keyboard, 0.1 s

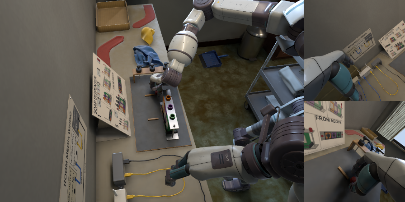R 29 1016 824, 1 100 0, -46 1 89, 33, tips 22 32 153, 34 85 154, 9 85 155. L 122 541 163, 0 100 0, 100 0 -2, 119, tips 21 13 152, 30 -130 154, 6 -130 154. Base. Camera 1054, 0 81 59, 100 0 0

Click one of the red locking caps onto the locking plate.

R> f1 x3 index 0 4 0 middle 0 1 -1
